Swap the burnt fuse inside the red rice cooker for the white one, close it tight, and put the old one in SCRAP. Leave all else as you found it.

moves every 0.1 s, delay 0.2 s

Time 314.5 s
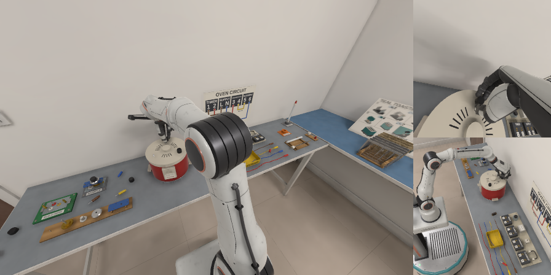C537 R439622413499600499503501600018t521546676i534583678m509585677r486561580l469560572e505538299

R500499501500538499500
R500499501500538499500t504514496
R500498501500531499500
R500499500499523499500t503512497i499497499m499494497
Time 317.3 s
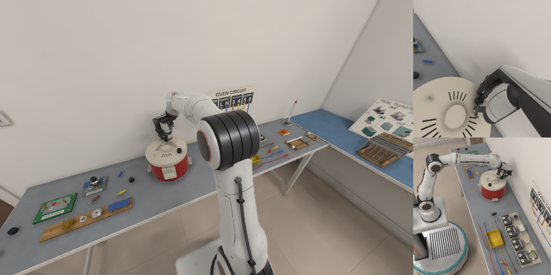C537 R440622413501600500420501559033t521539677i533593678m509593678r486557594l470556585e511540306

R500499500499464501500
R501499500499463501500
R501499500498462501500
R501499500498462501500t500503500i500499500m500499500
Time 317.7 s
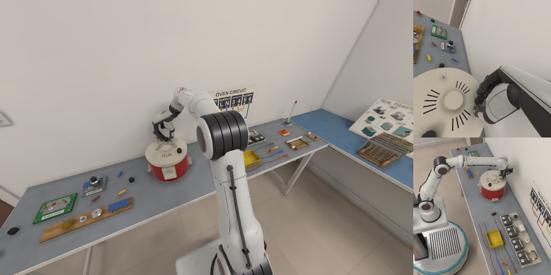C537 R440622413501600502401501512033t521539677i533593678m509593678r486557594l470556585e509547319

R500500500498469500500t500506500i500495500m500495500
R500500500498477500500t500506500
R500500499498487500500t500506500i500495500m500495500
R501499499498495500500t500505500i500495500m500495500
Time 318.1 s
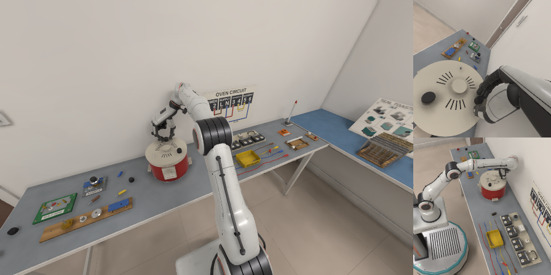C537 R440622414500600502407500463026t522543677i533590678m509590678r486557594l470556585e504561334

Rt500500499i500501500m500495500
Rt500503499i500498500m500499500
R501499499500499500500t501509497i499495498m499498498r500501498l500500498
Rt501514496i499493498m499496497r500500496l500500496
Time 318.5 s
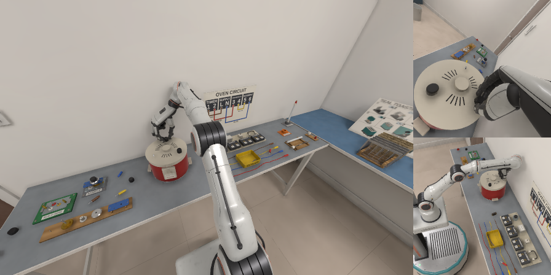C537 R440622414500600500410500456021t521545677i534589678m509586678r486557594l470556585e503564336

Rt501513497m500495498r500500496l501500496
Rr500500496l501501496
Rr500500496l501501496
Ri499494498r500500496
